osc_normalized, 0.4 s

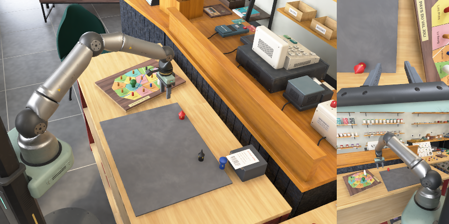R 642 -240 99, 0 0 -100, 53 85 0, 53. Base. Camera -535 -923 1134, 66 37 -65, 50 -87 1

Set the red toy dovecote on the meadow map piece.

[-0.109, -0.535, -0.048, 0.005, 0.002, 0.399, 0.04, 0.000, 0.000, 0.000]
